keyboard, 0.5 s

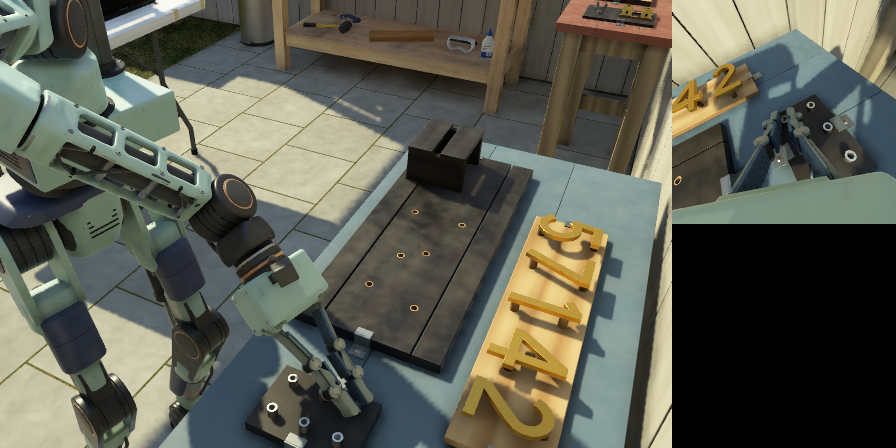R 18 604 460, 57 62 -54, -69 0 -73, 12. Base. Camera 633, 0 60 80, 100 0 0

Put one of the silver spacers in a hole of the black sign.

> r15 x12
